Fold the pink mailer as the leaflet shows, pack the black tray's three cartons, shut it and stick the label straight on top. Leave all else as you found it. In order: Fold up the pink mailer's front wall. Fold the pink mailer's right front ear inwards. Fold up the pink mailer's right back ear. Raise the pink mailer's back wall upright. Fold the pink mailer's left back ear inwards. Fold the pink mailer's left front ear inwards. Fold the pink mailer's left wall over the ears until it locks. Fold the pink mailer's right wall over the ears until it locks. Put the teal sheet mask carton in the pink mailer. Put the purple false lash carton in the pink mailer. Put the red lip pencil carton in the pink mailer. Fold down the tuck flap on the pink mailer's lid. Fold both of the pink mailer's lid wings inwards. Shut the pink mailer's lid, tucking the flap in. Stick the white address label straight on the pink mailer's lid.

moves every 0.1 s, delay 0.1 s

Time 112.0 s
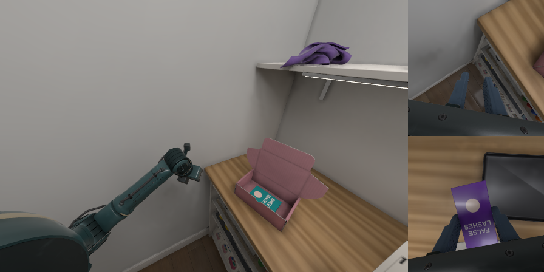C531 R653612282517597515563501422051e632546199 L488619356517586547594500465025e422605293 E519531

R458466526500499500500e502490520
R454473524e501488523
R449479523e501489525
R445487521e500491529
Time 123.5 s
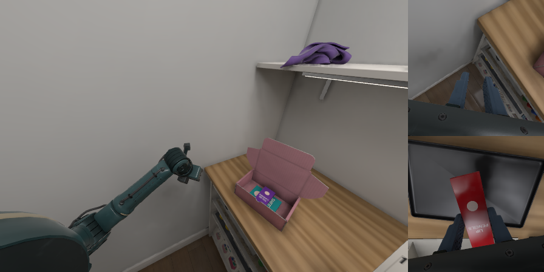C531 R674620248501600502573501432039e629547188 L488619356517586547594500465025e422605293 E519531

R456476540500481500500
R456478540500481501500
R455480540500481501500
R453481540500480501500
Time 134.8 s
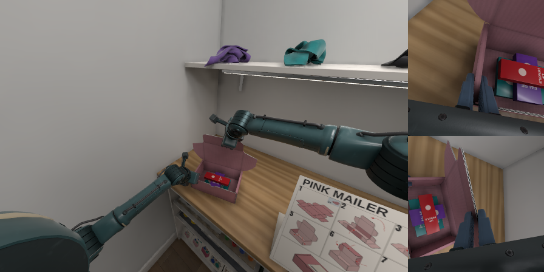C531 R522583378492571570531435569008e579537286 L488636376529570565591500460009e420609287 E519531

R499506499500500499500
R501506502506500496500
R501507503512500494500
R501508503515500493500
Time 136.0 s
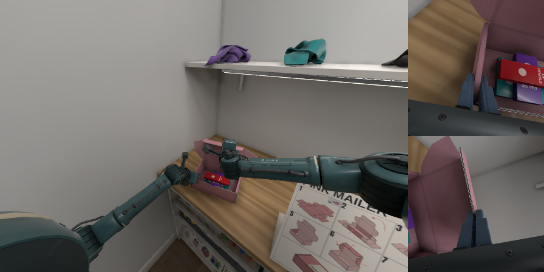C531 R522591379504525597512404525003e578550287 L488636376529570565591500460009e420609287 E519531

R503509505515500493506
R502507503509500495500
R501505501502500498511
R500503501500501500500
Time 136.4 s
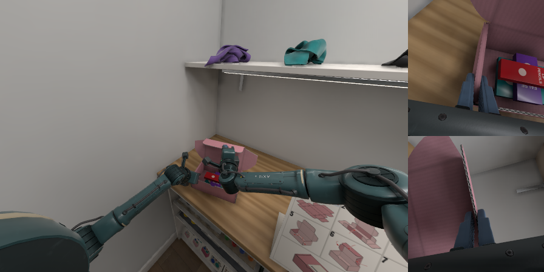C531 R523594380505508600504400507012e575555287 L488636376529570566591500460009e420609287 E519531

R500504500500501500504
R498509496
R497514492499500500509
R496519492
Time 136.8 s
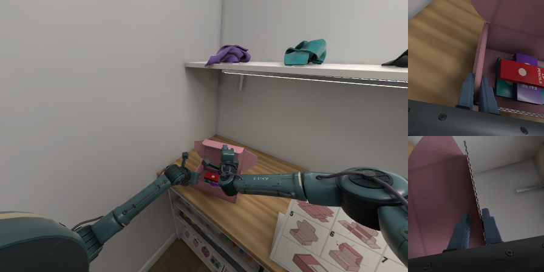C531 R522596379506508600504400507026e575558287 L488636376529570566591500460009e420609287 E519531

R498521495500500500506
R501522503
R505520511e492509500
R507518516
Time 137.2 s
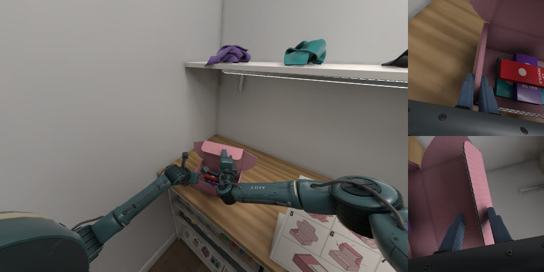C531 R522604378506507600504400507038e572563287 L488636376529570566591500460009e420609287 E519531

R508516518
R508513518
R508509516499500500503
R505506510
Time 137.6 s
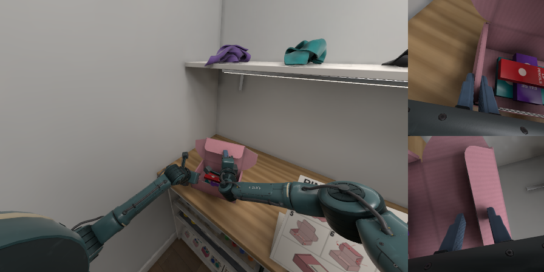C531 R525609386506507600504400507037e569566286 L488635376529570566591500460009e420609287 E519531

R501502502 L500501500499500500510
R495497488 L500501500499500500505
R490491476e512489500 L500500500500500500518
R488485473e511485501
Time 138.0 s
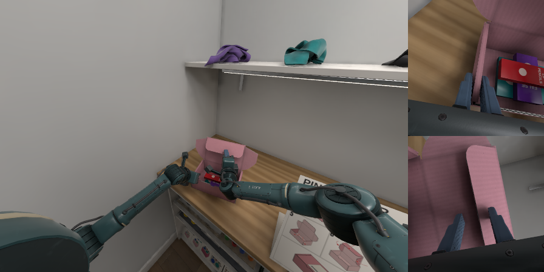C531 R524608383506508600504400508041e571565286 L488636375529570565592500460014e420608287 E519531

R489481475e510484501 L500497499
R490475480e510483501 L499489498
R492471483e510480501 L498481496
R492470482 L497477494
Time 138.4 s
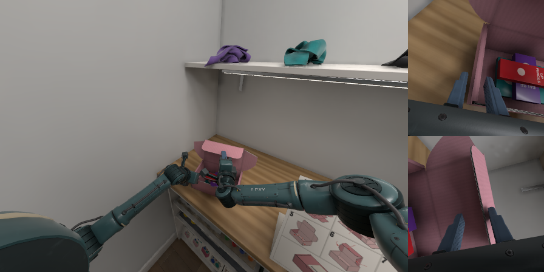C531 R520600373505508600504400508040e575557287 L488633375529570565592500460028e418608287 E519531

R492473482 L497478494
R494484489 L499487497
R498495496 L500496500
R500500500
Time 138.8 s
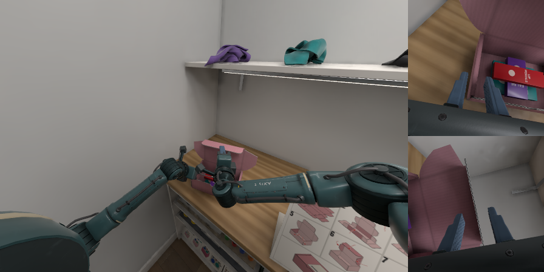C531 R517590367505508600504400508040e577553287 L487625373529570565592500460028e417607288 E519531

L500500500
R502500499499500502500 L500499501500501500500
R510498491494500512500 L499494508499505501500
R520495483488501523504e537493487 L497488517497508503507
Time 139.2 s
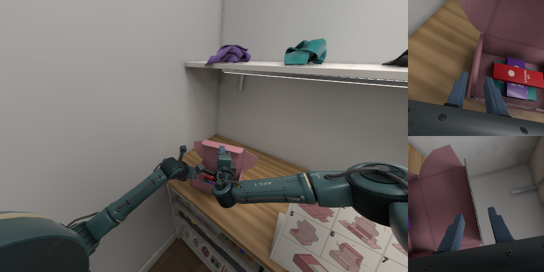C531 R517590367505509599505400508040e578553287 L487625373529570565591500459028e417606288 E519531

R526494481485502527500e544490482 L497485520497510503500
R528496482484503528503e542494479 L497485520497511503512
R529499486484505527500e537499478 L496485520497511503500
R530503490483507526503e533498478 L496484520497511502506
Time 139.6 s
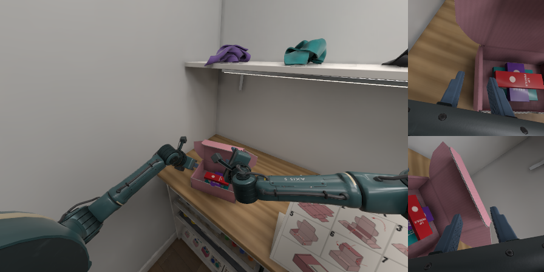C531 R529588358500533594546416530047e599550277 L486619382536575556583502445041e417598299 E519531

R531507495483509526500 L496485520497511502500
R531508499483510525503 L497484520498511502505
R531511504482511524500 L498483520498512502500
R529513508482513523500 L499483519498512502504
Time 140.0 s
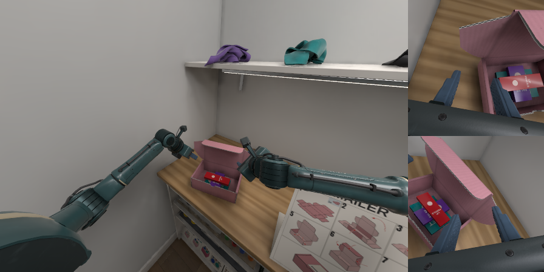C531 R543591357494556583577450539053e609550269 L484611391542578547573502431052e420590308 E519531

R527514513481514522500 L501483519498512501500
R525514517481515520500e496498504 L503483519498512501500
R522513525483515517500e488499511 L505484519498511501500
R518512529485513514503e480503518 L506484517499511501500
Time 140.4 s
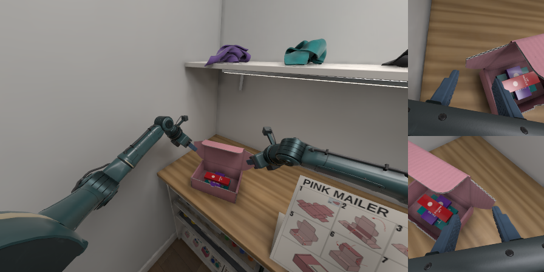C531 R554597363489574566595488529053e607551270 L485604399548580535559501419056e427581316 E519531

R510509519491508509500 L504490510499507500500
R503503506
R500499500500500500500
hold
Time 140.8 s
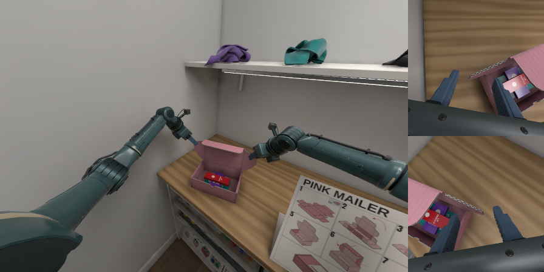C531 R558599370487580559598502520056e604552273 L486600402551581530551500414056e431577319 E519531

hold
hold
hold
R499508505 L505508503
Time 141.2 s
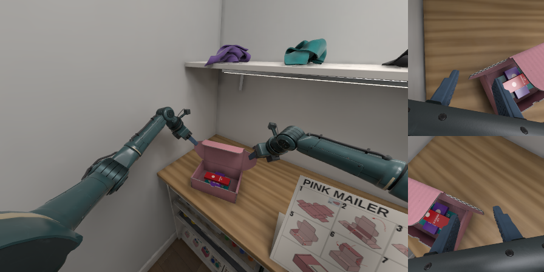C531 R558599370487580559598501520056e604552273 L486601402551581530552500414056e431577319 E519531

R498516511 L510516506
R498520514 L512519507
R498518512500500500485 L510517506500499501485
R497510505 L506510501
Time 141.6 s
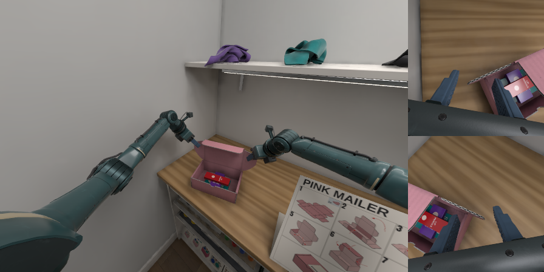C531 R557605374487580559598501520056e600555275 L490606404551581530552500414056e434578319 E519531

R497503498500501500476 L501503496500499500471
R496500492500503500500 L496501492500498500500
R495499489500503500484 L495500489501497500479
R491499488500503500500 L497500485501497500500
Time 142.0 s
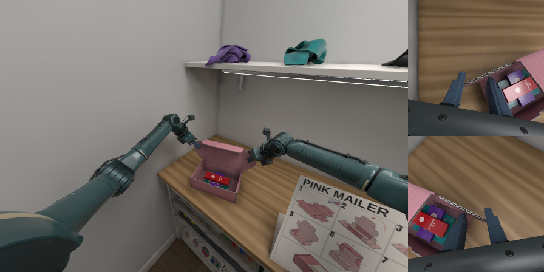C531 R556608374488580559598501518026e600556275 L490609403549581532554500416028e432581317 E519531

R488500489501503499490 L501500483500497499487
R484500490501503500491e499494502 L504500482500496499500
R483500491500504500487e497495502 L505501483500495500494
R482500494500508500500 L507501484500493500489
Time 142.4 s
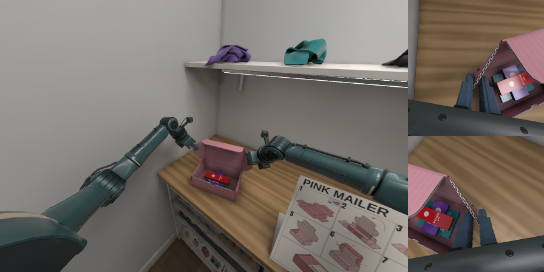C531 R551607369491580560599501513008e600555276 L490608396548580535559501419008e427586313 E519531

R485500497500513500500 L508501486500489500500
R488500498500516500500 L506501491500484500500
R489500500500517500500 L507501493499482500500
R490500501500518500500 L507501494499482500500
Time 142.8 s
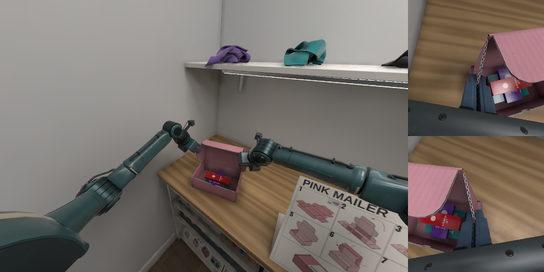C531 R546608367501580560600501496002e595556278 L492609391542580543571501430002e426589311 E519531

R491500502500518500500 L508501495499482500500
R492500502500518500500 L508501496500482500500
R492500502500518500500e476498510 L507501496500482499500
R493501501502515500500 L506502495502485498500
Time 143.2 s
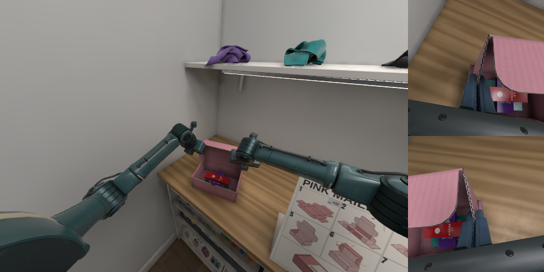C531 R542608368520580557594501465002e583556285 L496609389526580554590501456002e432593310 E519531

R493503498505512498500 L504504494505488497500
R494505493510507496500 L500507492510493495500
R494508490515502494500 L496509489514498493500
R495509489517500493500 L495511489516500493500
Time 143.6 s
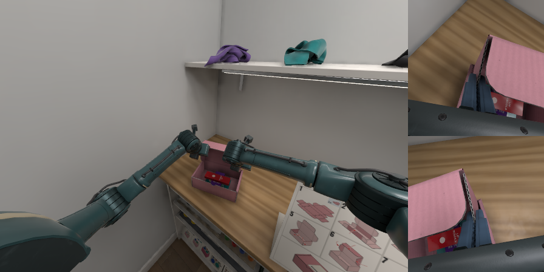C531 R539610366532572562587503452002e580558285 L496610386522572566595499470002e428599303 E519531

R495510489517500492500 L495512490517500492500
R496511490517500492500e494511500 L495513490517500492500e479516469
R496512491517500493500 L495513491517500493500
R496513492517500493500 L496513492517500493500
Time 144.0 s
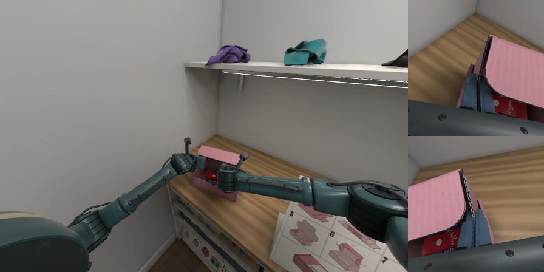C531 R537615362539549578588506453002e578564285 L494615381529549582595495469002e419607290 E519531

R497514493516500493500 L496514492517500493500
R497514493516500492500 L496515493517500492500
R497513494516500493500e483519498 L497514494516500493500
R498509496510500496500e488511499 L498510496509500496500
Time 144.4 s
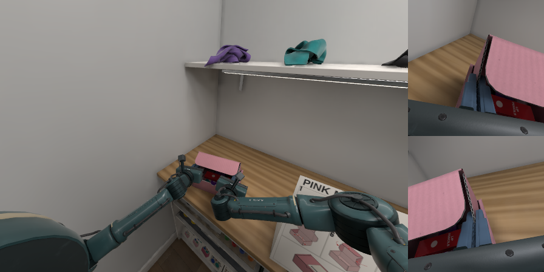C531 R536621359543524587589507454002e572573284 L493621378534522591594493467002e422616273 E519531

L499504498
L500501500500500500500
L500501500
hold
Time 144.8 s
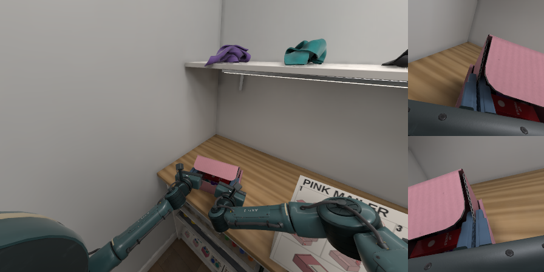C531 R536622358544518588589508455002e571574283 L493622377534517593594493467002e423617270 E519531

L500500500500500500510
L499500500500500500509
L498500501500500500515
L497500501
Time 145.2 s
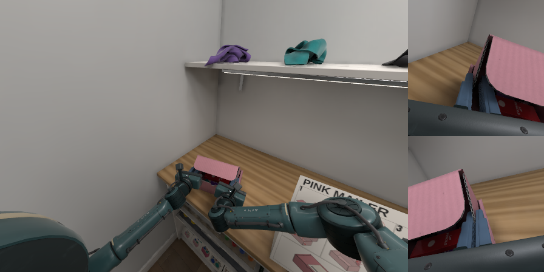C531 R536622358544518588589508454002e571574283 L492622378534517593594493467012e423617271 E519531

L497500499500500500514
L493498489
L488495477499500500500
L486491467496504504500
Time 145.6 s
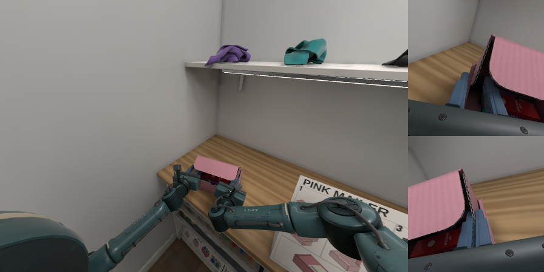C531 R536622358544518588589508455002e571573283 L489621373534518592594493467026e419616267 E519531

L488488463492507509500e448471506
L495482468489510512500e449461524
L503475477487513513497
L512468489486515514500
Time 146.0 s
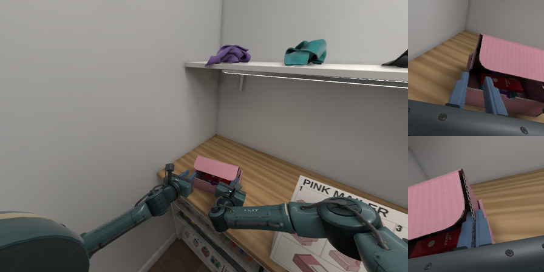C531 R536622358544518588589508454002e571574284 L487613359542536583589501454023e399601275 E519531

L518464499485517515493
L524465510484519516500e517472556
L530469517484521515494e536481555
L537477523484522514500
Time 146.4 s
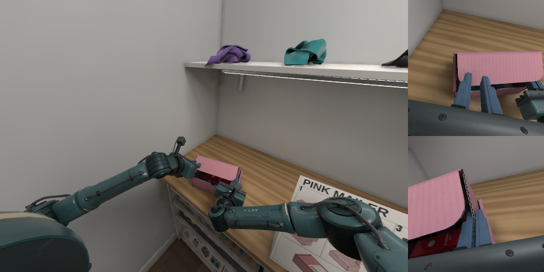C531 R536622358544518588589508454002e571573284 L497599362550564559572507431009e405588299 E519531

L538485527485522513491
L537497526485523511500
L535510523485522509500
L530523518486521507500
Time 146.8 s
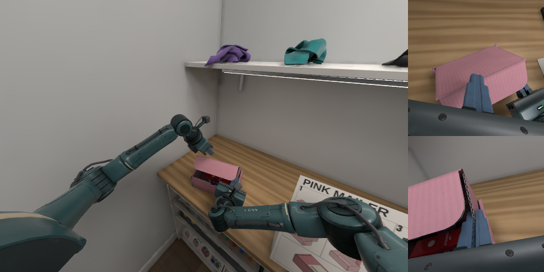C531 R536622358544518588589508454002e571573283 L511597372551581528548501412000e422581314 E519531

R500500500501500500510 L523530511488520506500
R501500499501500500509 L511525501493512504500
R502500499500500500515 L501514495
R502499499 L497508495
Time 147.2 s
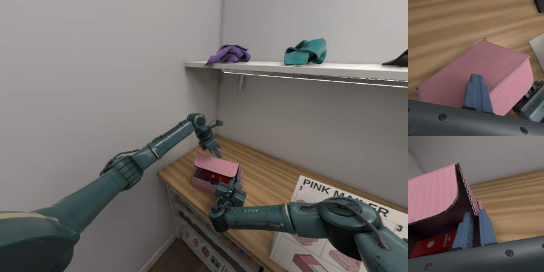C531 R536622358544518588589508454012e571574283 L519606375549587504526490404000e441576321 E519531

R501499497500500500510
R497498487
R493496476501500500493
R499495469e509499498
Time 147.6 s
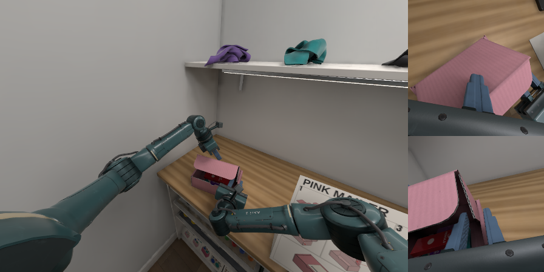C531 R535621352543518588589508455024e573574283 L519607374549587505527490404000e440578320 E519531

R507494469499500501486e517494497 L499503500
R508486476493495504500e529483497 L498505498
R502478484487490509496e538473495 L496508495
R489478495482486512500e533469495 L496509494
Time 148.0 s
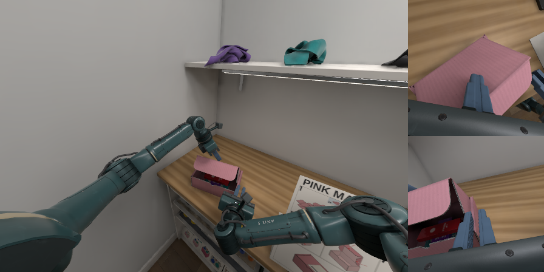C531 R537615341535529589591510461003e585567281 L518609373549587505527490404000e439579320 E519531

R476485506480484514495e521471497 L496509494
R468493514479483515500 L496510494
R466499518480484514500 L497509495
R464501521485488511500
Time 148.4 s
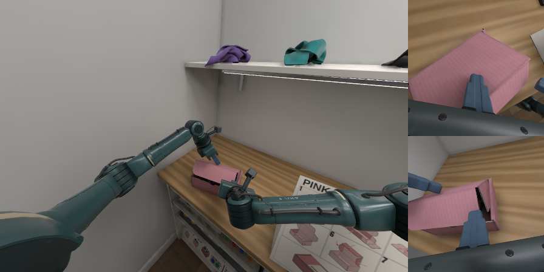C531 R525611345505559580596521479000e591558281 L517612371549587505527490404000e436581318 E519531

R461501523491492507500e476496512 L499503500
R460503523496496503500e467500514
R463502522e463504513
R477502513e477503507
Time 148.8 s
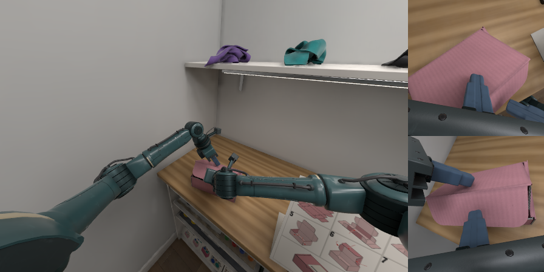C531 R508612355495566575596525484000e578558286 L517612370549587505527490404000e436581318 E519531

hold
hold
hold
hold
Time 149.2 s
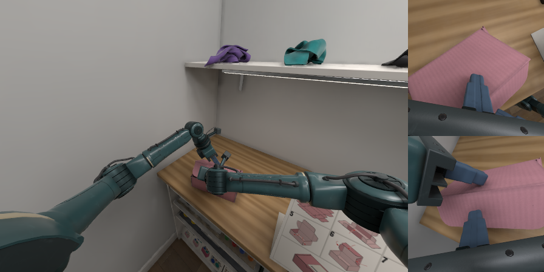C531 R506612356495566575596525485000e576558286 L517612371549587504527490404000e436581318 E519531

hold
R500505502
R500509502 L499502501
R499511502
R500511503 L498502501
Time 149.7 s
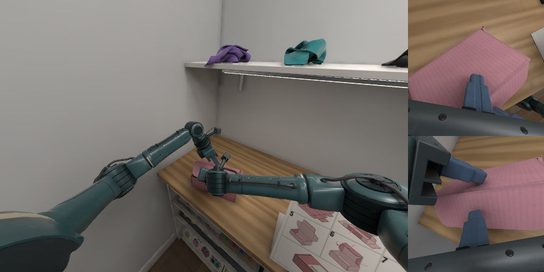C531 R506614357495565575596525484000e576559286 L517612371549587504527490404000e436581318 E519531

R501509504
R502507505 L499501500
R503506507
R503506507 L499501499
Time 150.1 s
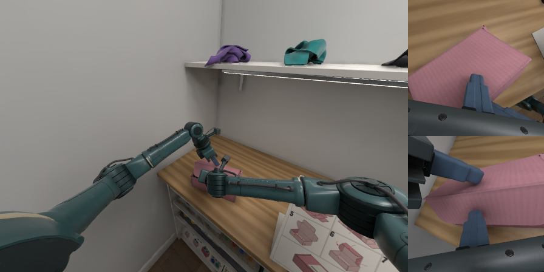C531 R507618359495565576596525484000e575562286 L516613371548587505527490404000e436582318 E519531

R501507503 L499504498
R500509499 L499506497
R499510498 L498507497
R499510498e498502500 L498507496
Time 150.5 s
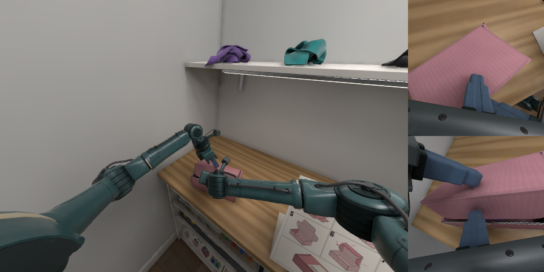C531 R507621359495565575596525485000e575564286 L516615369548587505527490404000e434583317 E519531

R499509498 L499507496
R499509498 L500507495
R499510497 L500507494
R499508496 L500507494
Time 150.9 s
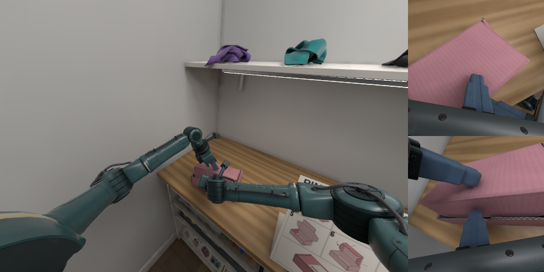C531 R506625358495566575595525484000e574566285 L515618367549587505527490404000e433584316 E519531

R499500492 L500505496
R500492487 L500504498
R501488485 L500507496
R500489485 L499513494
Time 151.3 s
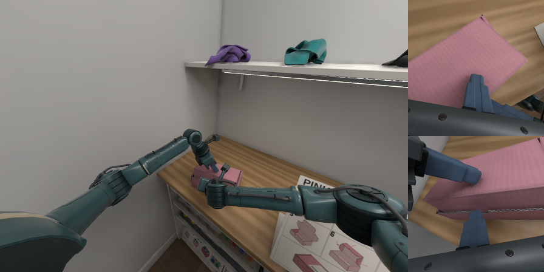C531 R506623353495565575595525484000e576565285 L515620366549587505527490404000e432586315 E519531

R500494491 L499517495
L499518497
R500500500 L500516497
L500512497
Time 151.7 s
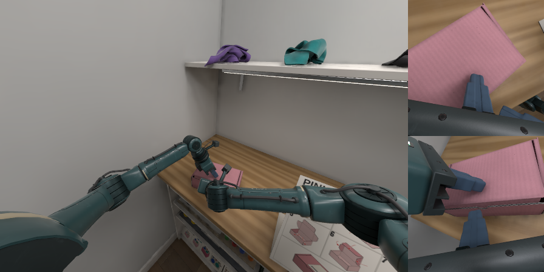C531 R506621350495566575595525484000e577564285 L515627364549587505527490404000e431588313 E519531

L500511497
L500510499
L500507500
L500503500
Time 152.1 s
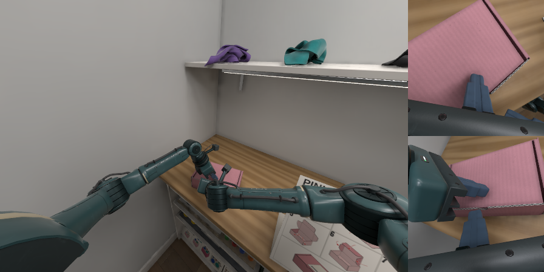C531 R506621350495565575596525484000e577564285 L515630364549587505527490404000e431590312 E519531

L500498500
L500493500
L500489500
L500487500
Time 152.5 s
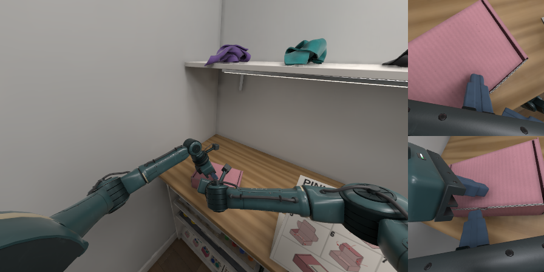C531 R506621350495566575595525484000e577564285 L515627363548587505527490404000e431589312 E519531

L500492500
hold
hold
E498500
E483501
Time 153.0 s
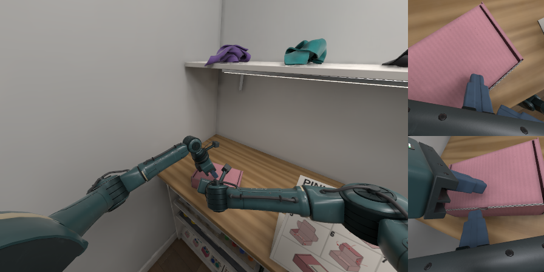C531 R506621350495566575596525485000e577564285 L514625363548587505527490404000e431588313 E519531

E455503
E421505
E391507
E371509
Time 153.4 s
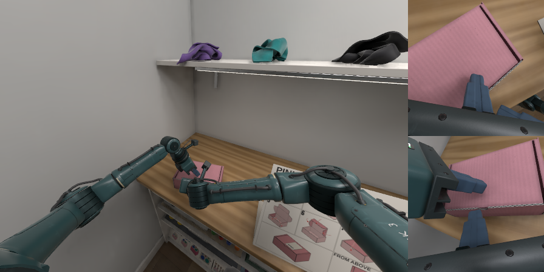C531 R479621349479566573597525505000e563564300 L485625363546587515547490412000e414588296 E506531

E364509
E372508
E394507
E427505
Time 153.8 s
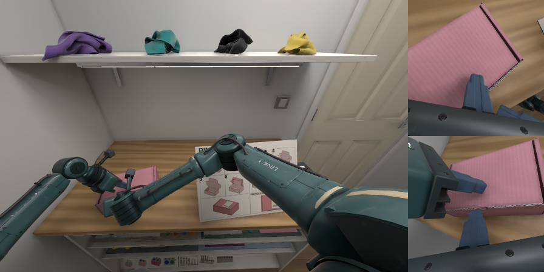C534 R411620314440566547575525561000e508563323 L407624329529587539589490456000e389587233 E471534

hold
hold
hold
hold
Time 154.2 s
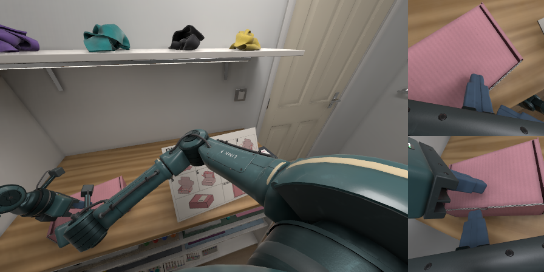C534 R400620301435566538566525570000e494563324 L394624316523587543595490469000e389587218 E463534

hold
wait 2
R525501501499491505500e527498520
R550502500499483510510e557502536 L499499502500500500510
R562502500501483512507e569508534 L498496509500498501508
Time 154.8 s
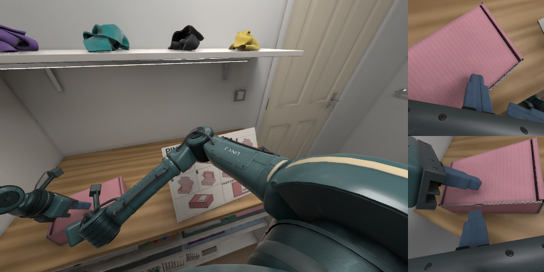C534 R411620302426561529555530578002e507563332 L394624316523587543595490469002e390587218 E463534

R562503497502485511500e569511524 L496493515500496502509
R561503496504487510500e569511516 L493492518500496503500
R562504497506490510505e569512508 L494492518501496503510
R564505498508493509500e569511501 L494492519501495503500
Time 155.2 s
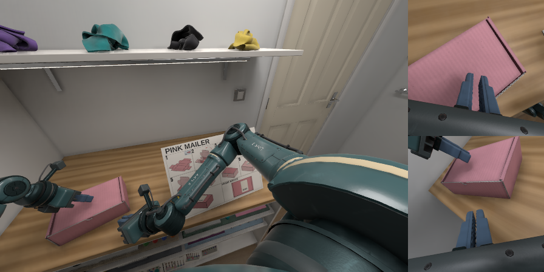C534 R434622301414549518536532587004e529566339 L392621322518588544596493474015e390585223 E463534

R563505499510495508503e567509494 L494492519500495503505
R562505502511497507500e569507488 L494492518500495503500
R563506505512499505503e572504481 L494492518501495503505
R562506510513500503500e572497474 L494492518501495503500
